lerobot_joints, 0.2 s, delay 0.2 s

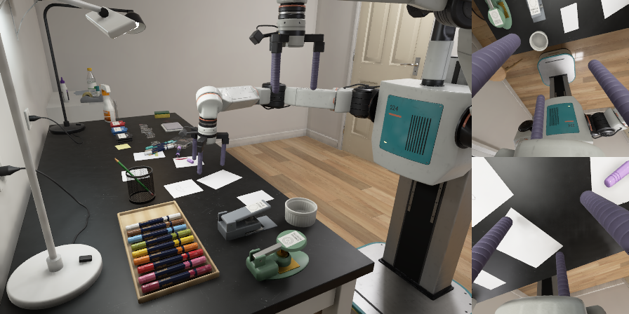R joints 91 53 94 81 44 116 -32, 694 -395 40, 5 -11 -99, 35 -93 12, 116. L joints 154 -9 32 59 31 -114 70, 592 -40 373, 0 0 -100, 0 -100 0, 116. Torso joints 543. Camera 1068 628 488, -41 -84 -36, -90 44 0
{"right_j1.pos": 90.6, "right_j2.pos": 53.2, "right_j3.pos": 93.9, "right_j4.pos": 80.8, "right_j5.pos": 44.0, "right_j6.pos": 115.9, "right_j7.pos": -32.1, "right_grip.pos": 100, "left_j1.pos": 153.5, "left_j2.pos": -9.1, "left_j3.pos": 32.1, "left_j4.pos": 59.4, "left_j5.pos": 30.9, "left_j6.pos": -114.2, "left_j7.pos": 69.9, "left_grip.pos": 100, "t1.pos": 542.8}

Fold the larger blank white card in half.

{"right_j1.pos": 89.9, "right_j2.pos": 53.1, "right_j3.pos": 93.8, "right_j4.pos": 80.2, "right_j5.pos": 44.6, "right_j6.pos": 115.7, "right_j7.pos": -32.1, "right_grip.pos": 100, "left_j1.pos": 153.5, "left_j2.pos": -9.1, "left_j3.pos": 32.1, "left_j4.pos": 59.4, "left_j5.pos": 30.9, "left_j6.pos": -114.2, "left_j7.pos": 69.9, "left_grip.pos": 100, "t1.pos": 542.8}
